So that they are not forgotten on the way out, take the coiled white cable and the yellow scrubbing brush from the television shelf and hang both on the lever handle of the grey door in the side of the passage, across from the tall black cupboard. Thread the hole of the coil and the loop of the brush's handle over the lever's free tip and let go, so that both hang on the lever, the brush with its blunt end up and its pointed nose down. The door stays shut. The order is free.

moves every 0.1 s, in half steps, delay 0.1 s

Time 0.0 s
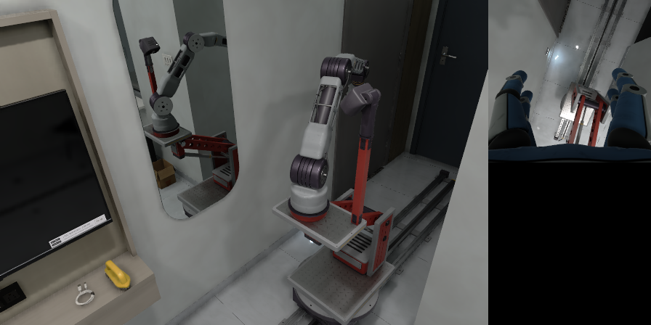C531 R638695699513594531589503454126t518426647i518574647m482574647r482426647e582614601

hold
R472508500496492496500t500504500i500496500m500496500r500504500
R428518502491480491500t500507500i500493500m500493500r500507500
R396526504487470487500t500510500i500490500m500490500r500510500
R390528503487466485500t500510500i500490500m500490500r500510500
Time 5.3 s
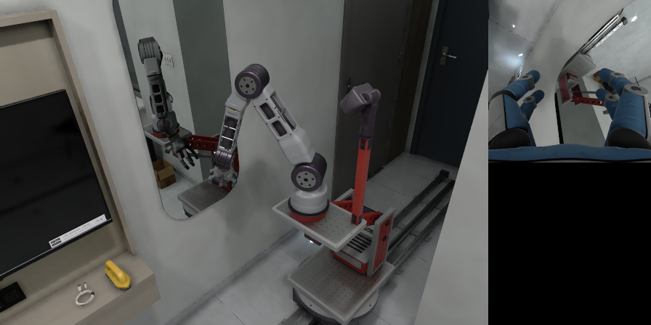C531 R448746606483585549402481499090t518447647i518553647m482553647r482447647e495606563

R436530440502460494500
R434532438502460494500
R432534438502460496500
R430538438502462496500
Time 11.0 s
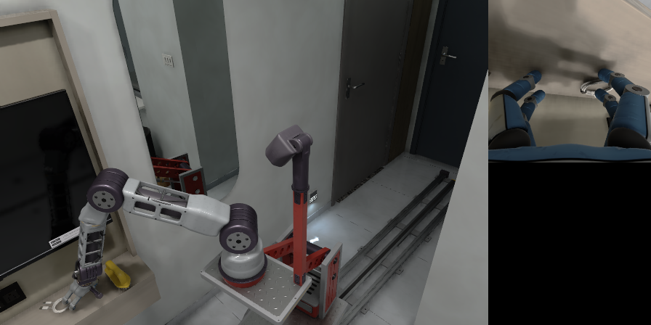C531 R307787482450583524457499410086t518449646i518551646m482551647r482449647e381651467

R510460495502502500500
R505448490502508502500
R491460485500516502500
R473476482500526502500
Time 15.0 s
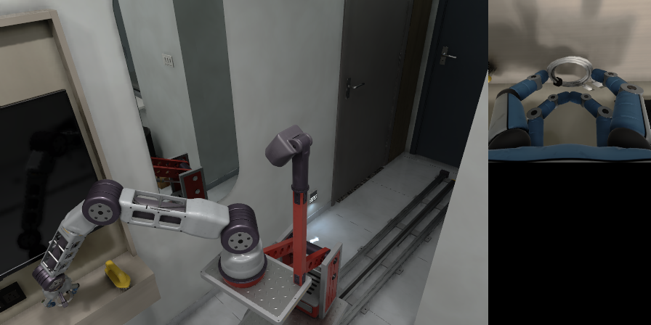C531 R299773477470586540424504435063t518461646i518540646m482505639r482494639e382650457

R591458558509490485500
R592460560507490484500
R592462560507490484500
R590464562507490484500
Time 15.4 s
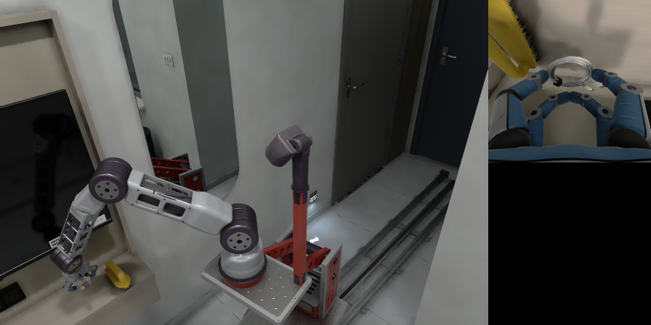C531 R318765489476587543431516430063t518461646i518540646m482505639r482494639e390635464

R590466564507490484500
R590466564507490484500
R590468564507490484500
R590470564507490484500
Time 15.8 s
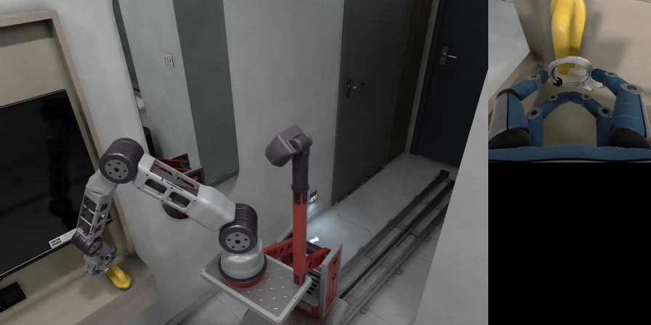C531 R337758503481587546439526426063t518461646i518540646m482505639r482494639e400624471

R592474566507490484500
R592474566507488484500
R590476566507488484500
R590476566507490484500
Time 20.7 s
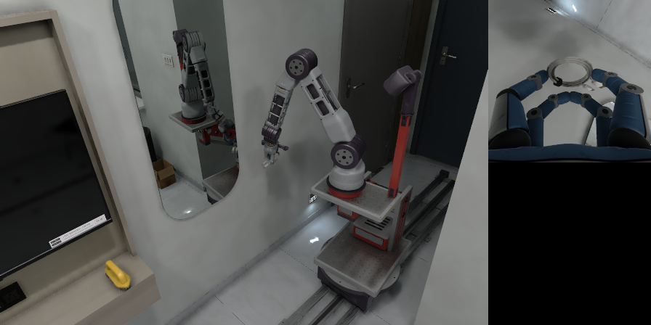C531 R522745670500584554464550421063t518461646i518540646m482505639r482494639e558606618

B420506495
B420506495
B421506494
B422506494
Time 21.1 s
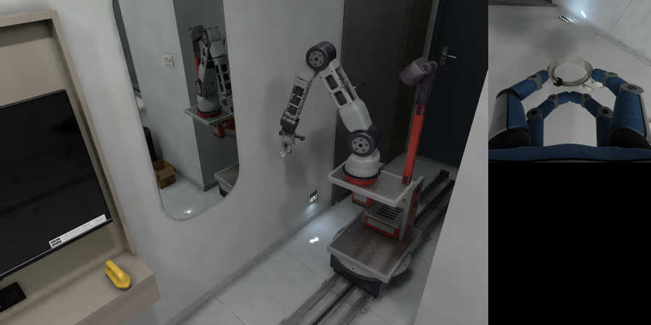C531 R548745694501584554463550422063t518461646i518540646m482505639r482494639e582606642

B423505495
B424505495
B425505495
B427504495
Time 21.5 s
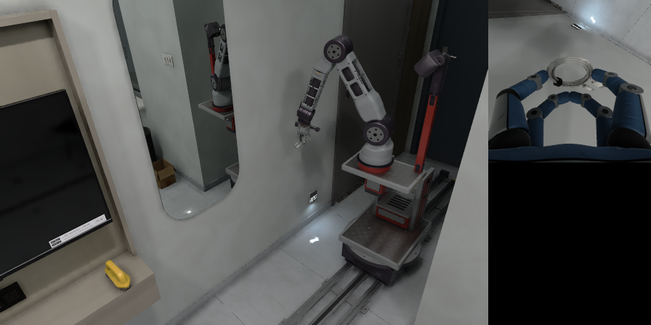C531 R572745717502584554462550423063t518461646i518540646m482505639r482494639e606606664

B428503495
B430503495
B432503495
B435503496
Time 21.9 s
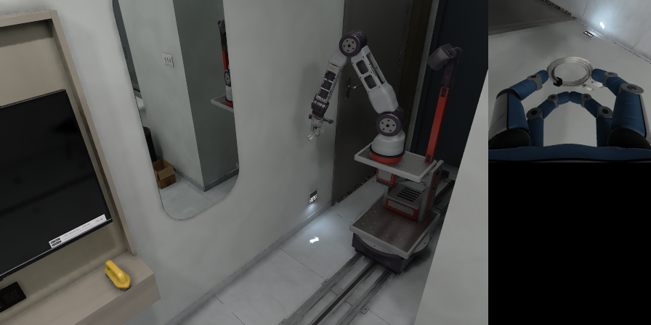C531 R595745739503584554461550423063t518461646i518540646m482505639r482494639e627606685

B437503496
B439502496
B441501496
B444502496
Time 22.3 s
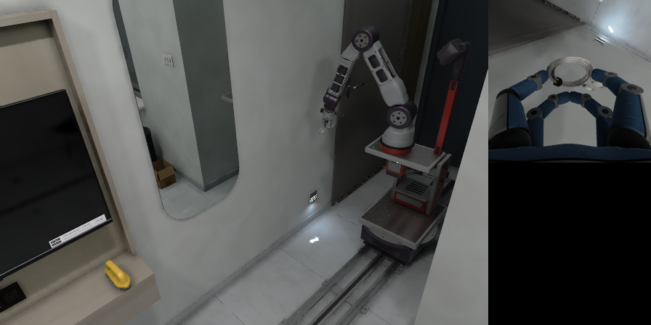C531 R615745758503584554460550424063t518461646i518540646m482505639r482494639e646606703

B448502496
B451501496
B454501497
B456501497
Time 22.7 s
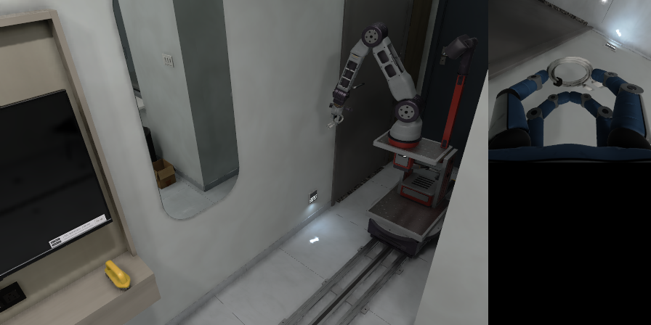C531 R631745774504584554459550424063t518461646i518540646m482505639r482494639e662606718

B460500497
B463500498
B467501498
B470501498
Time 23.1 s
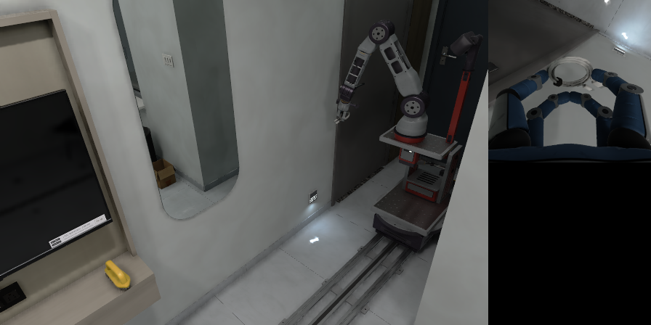C531 R644745785504584554458550424063t518461646i518540646m482505639r482494639e673606729

B474500498
B478500499
B481500499
B485500499
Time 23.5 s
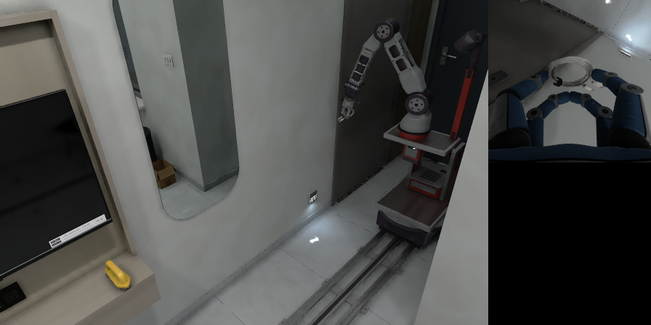C531 R652745793504584554458550425063t518461646i518540646m482505639r482494639e681606736

B489500499
B493500499
hold
hold
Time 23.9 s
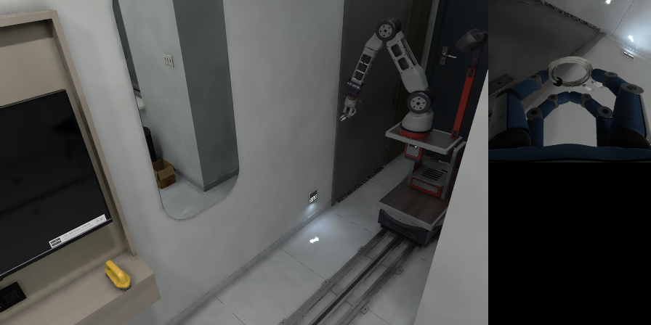C531 R655745796505584554458550425063t518461646i518540646m482505639r482494639e683606739

hold
R534486528506498492500
R569472554515496485500
R588466570519496483500
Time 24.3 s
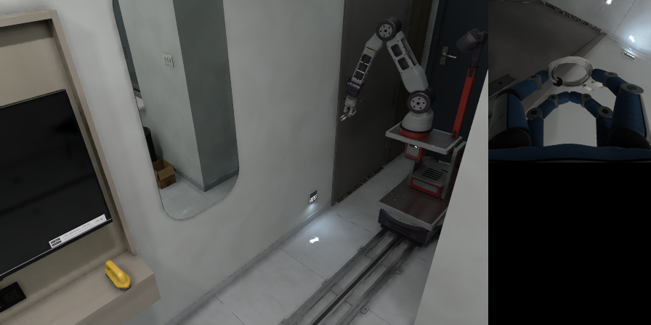C531 R659743800507582556460554426063t518461646i518541646m482505639r482494639e686605740

R584466569519496483500
R584464569519496481500
R584464567521496479500
R584466569521496479500
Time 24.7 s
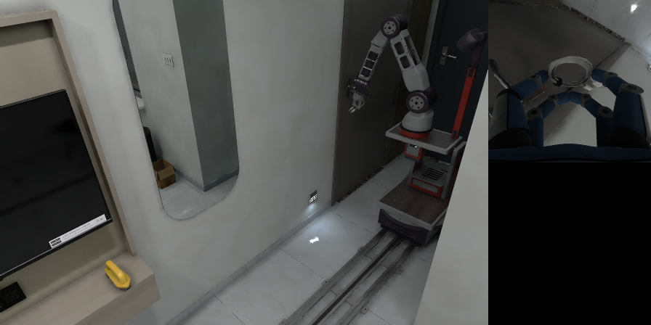C531 R677736814515573567470568433063t518461646i518541646m482505639r482494639e694604744

R584464569521494477500
R580464571523494477500
R578466573526492476500
R573468579528490476500
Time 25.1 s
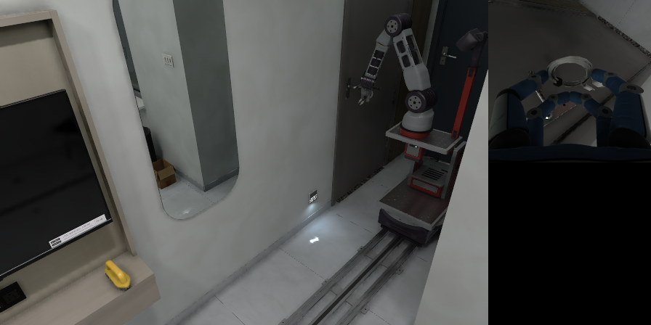C531 R694728830521558578484581444063t518461646i518541646m482505639r482494639e700605751

R569472584530488476500
R556480594532486476500
R542490601533482478500
R522510604535476480500
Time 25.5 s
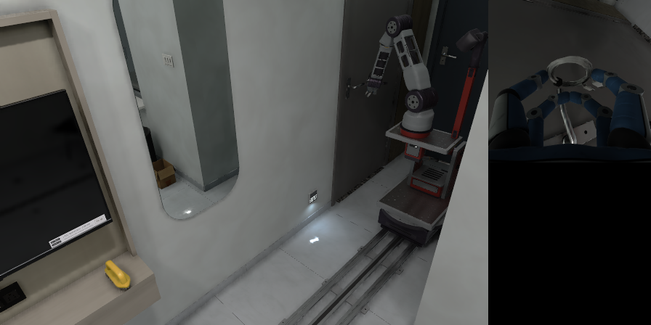C531 R707722848522537590504592462063t518461646i518541646m482505639r482494639e706612764

R506524599533474484500
R496524564523482491500
hold
hold
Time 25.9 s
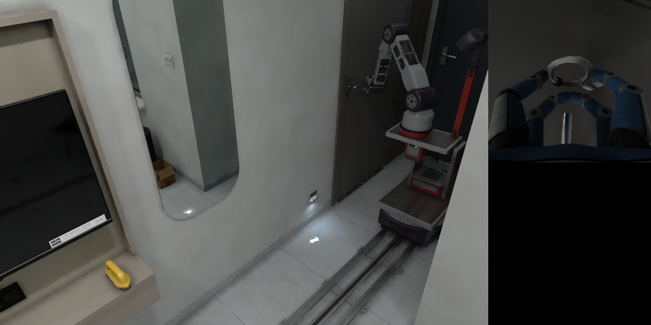C531 R708725865511517598516597481063t518461646i518541646m482505639r482494639e708623779

hold
R474500498
R448502497
R436502490
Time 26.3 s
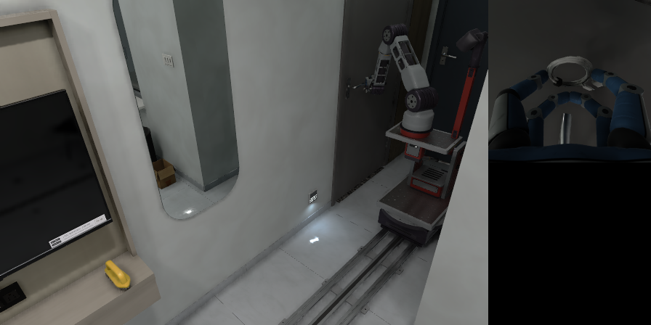C531 R705725865511517598516597481063t518461646i518541646m482505639r482494639e704624778

R441502484t500535490i500450481m500484491r500518490
R446498469
R456494465
R460492461
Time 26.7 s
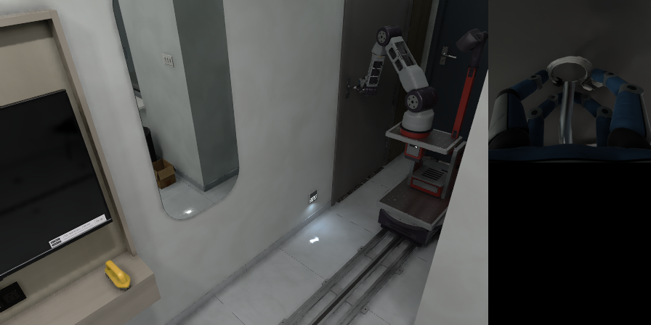C531 R693725860511517598516597481063t518461646i518541646m482505640r482494640e696623774

R460492461
R460492461
R462494464
R468502468
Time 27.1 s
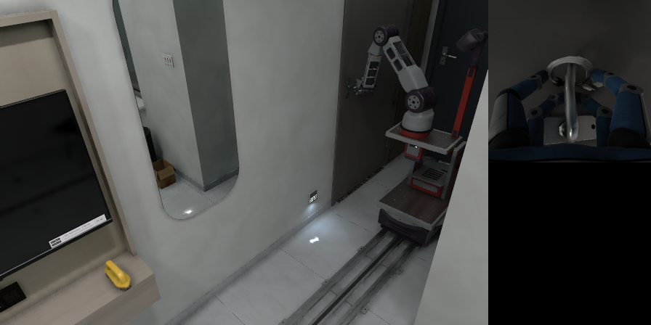C531 R685723852511517598516597481063t518461646i518541646m482505640r482494640e690621769

R478510475
R489518485
R498520494
R500516498
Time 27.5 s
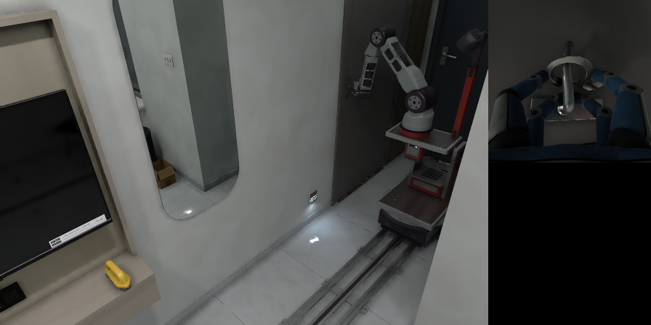C531 R682726848511517598516597481063t518461646i518541646m482505640r482494640e686623769

hold
hold
R498502498500498498500
hold
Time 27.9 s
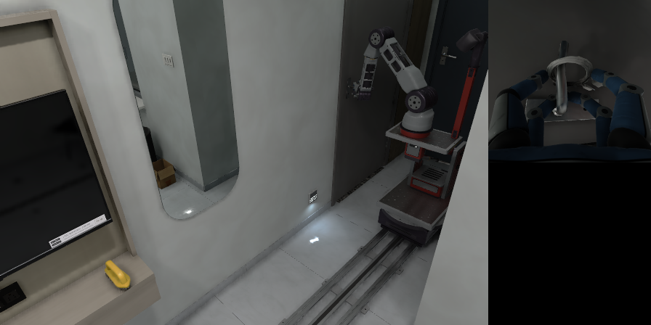C531 R682727848511517598516597481063t518461646i518541646m482504639r482494640e686624770

hold
Rt500527494i500461488m500488493r500514492
Rt500509499i500486498m500496498r500505498
Rt500499500i500500501m500501500r500501500
Rr500501500
Rt500499500i500499500m500501500r500501499
Ri500499500m500501500r500501499
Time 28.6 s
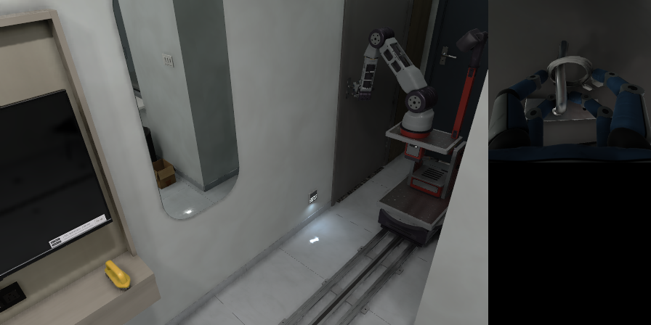C531 R682727848511517598516597481068t518459646i518543647m482506640r482491641e686624770

Rt500498500i500502499m500503500r500499499
Rt500494500i500506500m500512503r500489502
Rt500490500i500510500m500522505r500475504
Rt500489500i500510500m500529505r500463503
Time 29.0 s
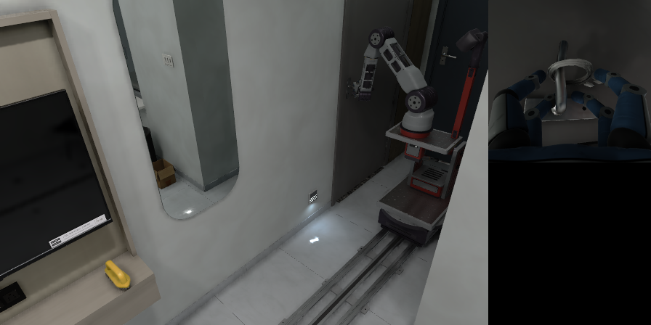C531 R682727847510517598517597481080t518453646i518549646m482516643r482480643e686624770

Rt500492500i500508500m500529504r500468502
Rt500496500i500504500m500522502r500482501
Rt500500501i500501500m500514501r500494501
Rt500502500i500499500
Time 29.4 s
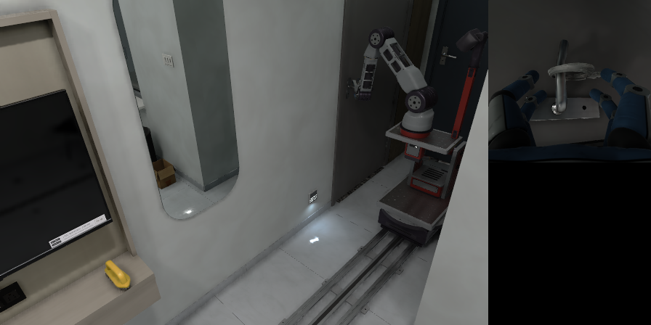C531 R682727847510517598517597482094t518445647i518556646m482546647r482451646e686624770

R500498496t500503500i500498500
R502494474t500503500i500497500
R505488448t500502500i500497500
R506486432t500503500i500497500
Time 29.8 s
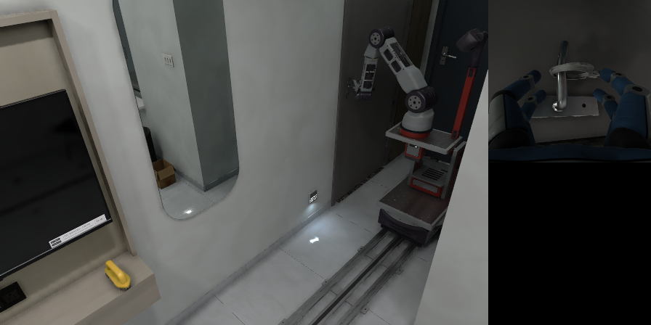C531 R682726842510517598517597482088t518449647i518553646m482549647r482451647e685622767

R504486432i500497500
R490490433500500502500i500497500
R472492434500496506500
R444498434501492510500i500498500
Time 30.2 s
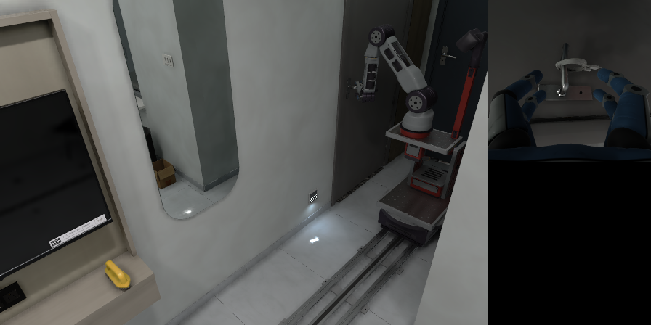C531 R680724828509517598515597482083t518451647i518550646m482549647r482451647e681619760

R422502435501488512500
R410506436501486514500
R410506434501486516500
R412508430501488516500
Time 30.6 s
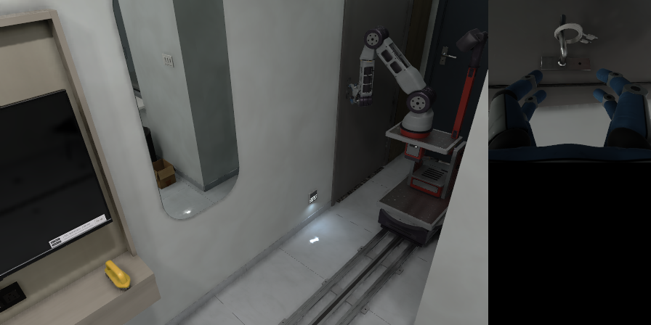C531 R663724814498517599507598483082t518451647i518549646m482549647r482451647e669620749

R416506427499488516500
R421506423499486516500
R423506419499486516500
R427508415499486516500
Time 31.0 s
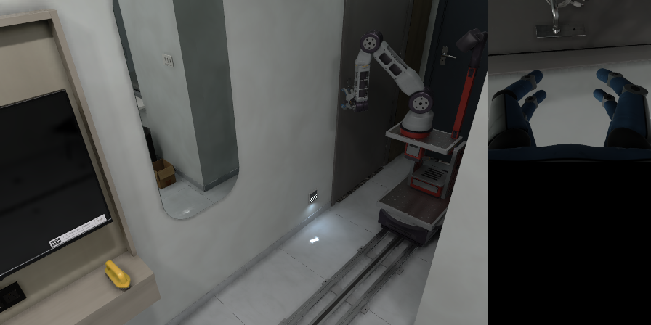C531 R646726798487516598497599483082t518451647i518549646m482549647r482451647e659621735

R431508412497486516500
R438508408495488516500
R442508404495488516500
R448510403495488518500
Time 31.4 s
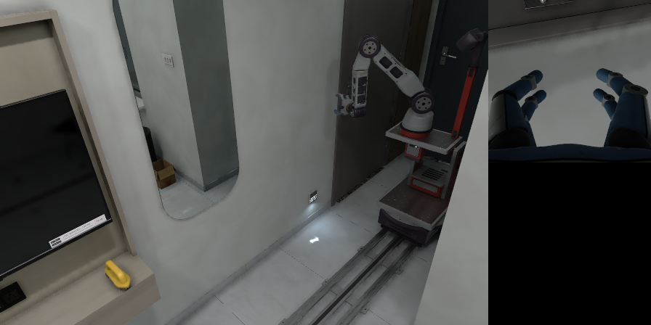C531 R632727779477517596487597480082t518451647i518549646m482549647r482451647e653622718

R452512401495488518500
R458512397493488518500
R462514395491490517500
R469516394489490517500
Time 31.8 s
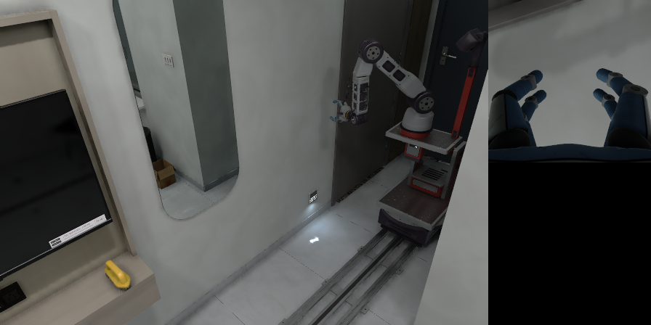C531 R623730757467518593477594474082t518451647i518549646m482549647r482451647e650624700

R473518394487492517500
R479520392485492517500
R483524393483494517500
R489530393481498515500
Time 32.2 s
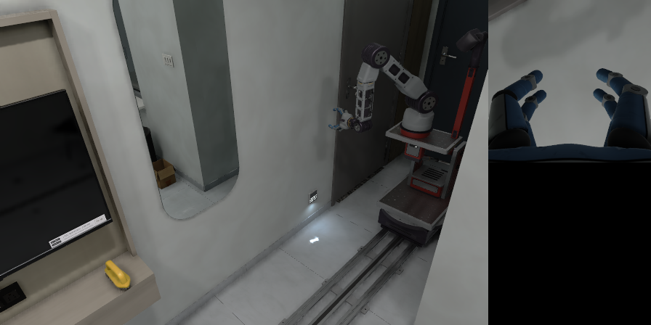C531 R619734735459523588467587463082t518451647i518549646m482549647r482451647e651626681

R492536395477500515500
R492544397471504514500
R492550403467508514500
R483560415459514511500
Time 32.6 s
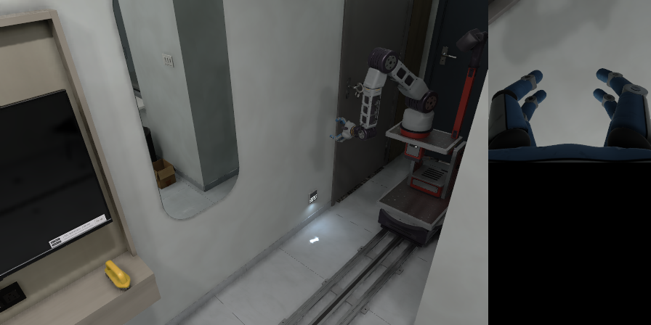C531 R617743713459535584457574448082t518451647i518549646m482549647r482451647e655628667

R472568430453518509500
R455568457447524507500
R439562482446526505500
R423550515446524505500
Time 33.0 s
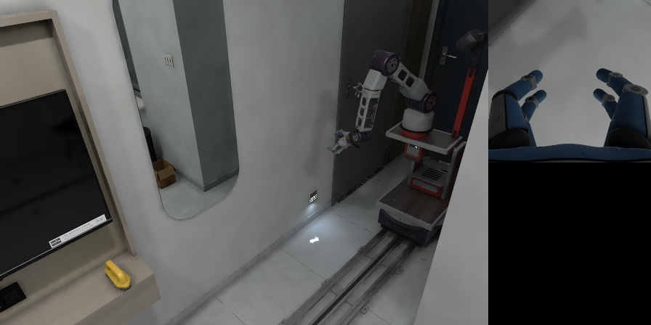C531 R609758703469561573444551434082t518451647i518549646m482549647r482451647e653629669

R413538539449522507500
R412522563457518509500
R417510575463516510500
R427500586469512512500
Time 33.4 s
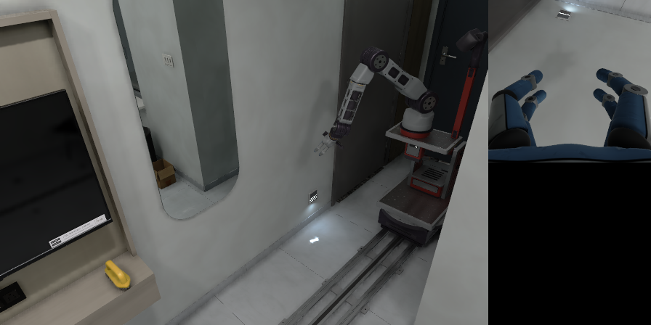C531 R591764713474580555432526431082t518451647i518549646m482549647r482451647e647629687

R432494592473510512500
R438490596477508513500
R444488591481508513500
R466492558489506509500
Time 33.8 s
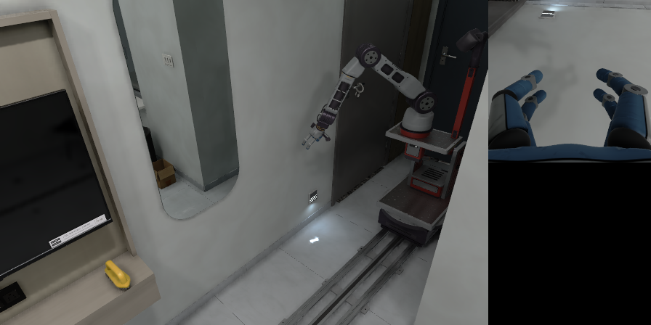C531 R578762732471586542426508433082t518451647i518549646m482549647r482451647e646628705

R487496521496502504500
hold
hold
hold
